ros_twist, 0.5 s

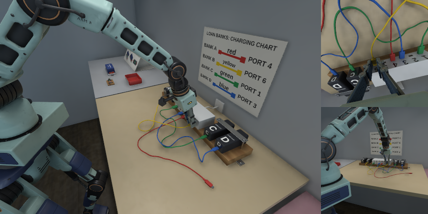R 659 162 918, 30 17 -94, -47 88 1, 16. Base. Camera 573 -384 1368, -7 82 -56, 100 7 -3

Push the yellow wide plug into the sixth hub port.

twist: {linear: {x: -0.020, y: -0.009, z: -0.001}, angular: {x: 0.00, y: 0.00, z: 0.00}}
gripper: {position: 0.000}
cmd_vel: {linear: {x: 0.000, y: 0.000}, angular: {z: 0.000}}
